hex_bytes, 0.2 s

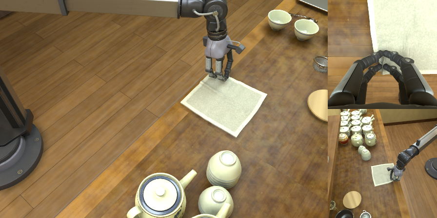R 200 769 745, 20 97 -15, -61 0 -79, 0, tips 18 -4 148, 18 9 148, -18 9 147, -18 -9 148. Camera 791, 1 79 61, 100 -1 0

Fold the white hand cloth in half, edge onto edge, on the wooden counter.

800800800800800800FFF8008467DE8007C27D88007C57D88008437D9
